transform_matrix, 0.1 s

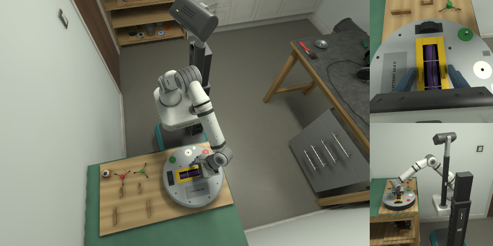R 86 574 972, 57 -6 -82, -9 -100 1, 70. Base. Camera 189 784 1930, -14 -46 -88, -95 30 -1
matrix: 0.813 -0.090 0.575 0.086 -0.065 -0.996 -0.064 0.574 0.578 0.015 -0.816 0.972; gripper: 0.070
base: 0.000 0.000 0.000

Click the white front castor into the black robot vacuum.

matrix: 0.813 -0.090 0.575 0.087 -0.064 -0.996 -0.066 0.574 0.579 0.017 -0.815 0.986
